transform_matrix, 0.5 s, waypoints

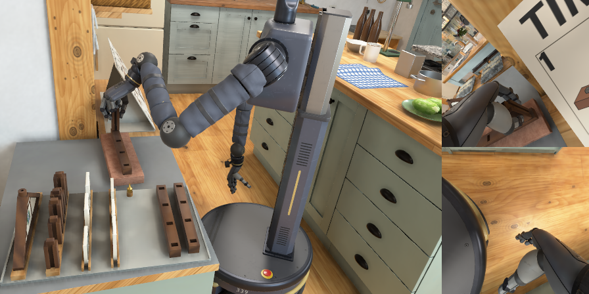R 121 -310 288, -65 17 -74, 69 -29 -67, 96, tips 15 -12 123, 21 106 124, 4 106 125, -13 107 122, -28 104 102. L 568 182 816, 0 2 -100, -80 -59 -1, 20, tips 15 -29 124, 24 -64 125, 7 -65 125, -10 -43 56, -22 -41 51. Base. Camera -10 1325 1413, 14 -87 -48, -97 -22 12
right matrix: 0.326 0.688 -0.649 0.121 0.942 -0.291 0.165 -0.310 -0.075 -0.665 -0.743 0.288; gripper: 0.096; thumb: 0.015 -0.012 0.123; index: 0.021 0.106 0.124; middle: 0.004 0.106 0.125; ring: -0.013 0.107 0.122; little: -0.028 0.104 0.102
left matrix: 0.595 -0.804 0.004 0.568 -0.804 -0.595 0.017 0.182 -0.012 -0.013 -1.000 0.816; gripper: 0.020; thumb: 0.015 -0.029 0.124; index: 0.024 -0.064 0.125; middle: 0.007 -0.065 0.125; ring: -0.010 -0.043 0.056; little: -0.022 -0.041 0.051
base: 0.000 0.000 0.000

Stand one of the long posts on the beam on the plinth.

right matrix: 0.320 0.691 -0.648 0.122 0.944 -0.286 0.162 -0.310 -0.074 -0.663 -0.745 0.288
left matrix: 0.593 -0.805 0.004 0.568 -0.805 -0.592 0.017 0.182 -0.012 -0.013 -1.000 0.809; gripper: 0.006; thumb: 0.017 -0.042 0.121; index: 0.023 -0.057 0.123; middle: 0.007 -0.059 0.123; little: -0.021 -0.042 0.052
base: -0.001 0.000 -0.001
